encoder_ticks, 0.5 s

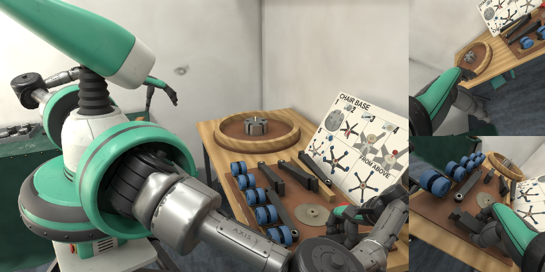R joints 55 63 -56 79 111 -72 -63, 487 -316 41, -16 6 -99, 35 94 0, 24, tips 16 26 124, 21 66 125, 4 65 125, -12 63 122, -28 62 109. L joints 75 115 -58 121 108 -58 -6, 388 432 272, 1 0 -100, -97 25 -1, 96, tips 15 12 123, 21 -106 124, 4 -106 125, -13 -107 122, -28 -104 102. Torso joints 237. Base. Camera -76 -624 637, 48 77 -41, 82 -56 -9
2678,2764,1412,2951,3310,1229,1330,24,16,26,124,21,66,125,4,65,125,-12,63,122,-28,62,109,2906,3353,1391,3421,3272,1389,1976,96,15,12,123,21,-106,124,4,-106,125,-13,-107,122,-28,-104,102,237,0,0,2048

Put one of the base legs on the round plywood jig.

2716,2819,1452,3033,3325,1173,1405,10,18,50,116,20,52,121,4,57,122,-12,59,120,-28,62,109,2907,3354,1391,3421,3273,1389,1976,96,15,12,123,21,-106,124,4,-106,125,-13,-107,122,-28,-104,102,238,0,0,2048
